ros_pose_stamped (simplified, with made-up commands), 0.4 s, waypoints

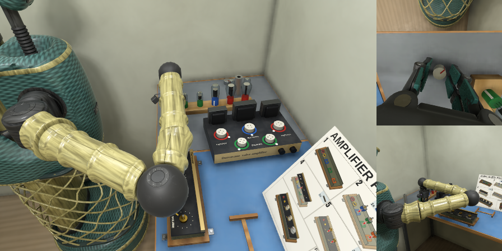R 526 -66 25, 0 0 -100, 32 95 0, 43. Base. Camera 525 -875 685, 5 76 -64, 99 -11 -5
pose: {position: {x: 0.5257, y: -0.0660, z: 0.0252}, orientation: {x: -0.160, y: -0.987, z: 0.002, w: 0.001}}
gripper: {position: 0.0429}
base: {forward: 0.0000, left: 0.0000, turn_left: 0.000}

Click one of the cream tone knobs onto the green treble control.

pose: {position: {x: 0.5267, y: -0.0658, z: 0.0235}, orientation: {x: -0.160, y: -0.987, z: 0.001, w: 0.000}}
gripper: {position: 0.0028}
